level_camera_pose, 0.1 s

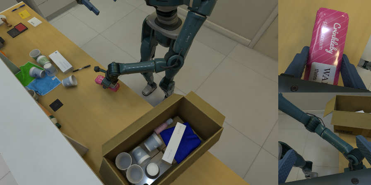R -160 397 643, 70 53 -47, -51 -8 -85, 110. L -243 837 541, -39 90 21, 49 1 87, 54. Camera 907, -5 87 49, 100 6 0
R460599411570553453449492415110 L439709385461590521549501587054

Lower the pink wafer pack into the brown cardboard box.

L444698379459590517540500592052
